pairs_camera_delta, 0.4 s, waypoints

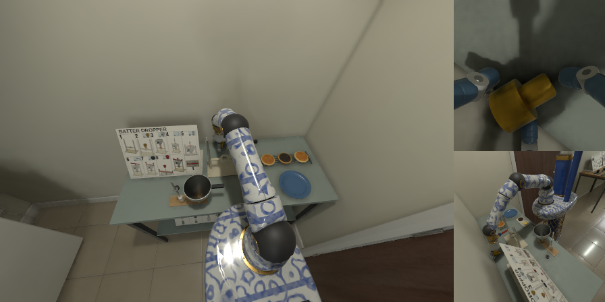R -39 -46 1035, 3 47 88, -94 30 -13, 64, tips 0 -40 147, 34 20 147, -34 20 146. Base. Camera 805, 0 -63 -78

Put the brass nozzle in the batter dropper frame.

position x=+0 y=+0 z=+0 rotation rx=+0.1 ry=+0.0 rz=+0.0 grip=-14 thumb thumb_x=+0 thumb_y=+7 thumb_z=+0 index index_x=-6 index_y=-4 index_z=+0 middle middle_x=+6 middle_y=-4 middle_z=+0
